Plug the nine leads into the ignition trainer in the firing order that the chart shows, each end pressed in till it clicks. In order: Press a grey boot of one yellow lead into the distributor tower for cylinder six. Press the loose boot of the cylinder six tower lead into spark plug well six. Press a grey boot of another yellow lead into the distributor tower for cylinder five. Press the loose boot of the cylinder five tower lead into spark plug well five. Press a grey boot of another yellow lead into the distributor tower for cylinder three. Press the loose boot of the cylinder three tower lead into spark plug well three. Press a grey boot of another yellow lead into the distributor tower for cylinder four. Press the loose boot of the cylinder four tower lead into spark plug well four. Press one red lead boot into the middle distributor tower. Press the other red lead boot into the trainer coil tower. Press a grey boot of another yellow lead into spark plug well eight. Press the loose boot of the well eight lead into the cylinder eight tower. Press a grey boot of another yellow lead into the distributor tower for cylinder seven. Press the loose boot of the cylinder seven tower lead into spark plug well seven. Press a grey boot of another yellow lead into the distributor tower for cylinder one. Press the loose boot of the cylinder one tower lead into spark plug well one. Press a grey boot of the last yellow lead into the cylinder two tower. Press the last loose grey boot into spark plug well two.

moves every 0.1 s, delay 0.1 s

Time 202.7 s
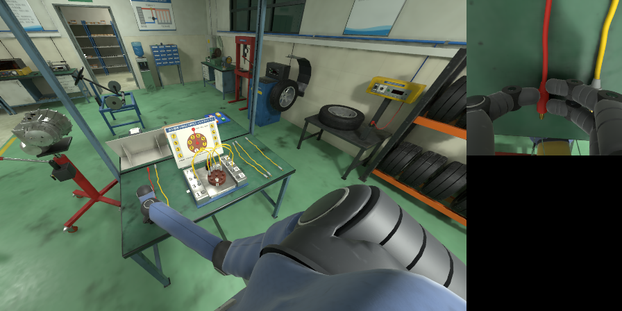C540 R387728373500600496587502549007t500483659i515511660m485514660e495681308 E460539

R504458499514497503500i500484490
R517462508518495505500
R530470518520494507500
R538480524520495508500
R541485526519496509500
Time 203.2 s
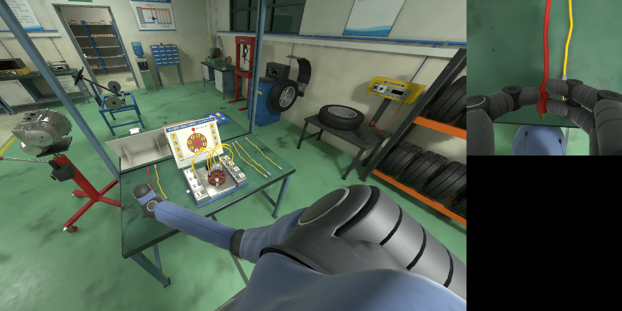C540 R394711378493597523584494554007t500483659i515511661m485514660e515682321 E460539

R543486527518497509500
R543485525517498510500
R544483523517498511500
R545481521517499512500
R544478519516499512500
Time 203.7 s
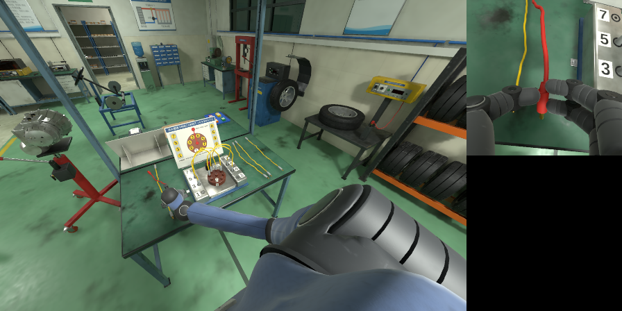C540 R419702394473579555583490555007t500483659i515511661m485514660e562677334 E460539

R544477518515500511500e566479510
R543478518515501511500e560478506
R544480521515502512500e559478502
R544482523514502512500e557478498
R544484526514502511500e554475498
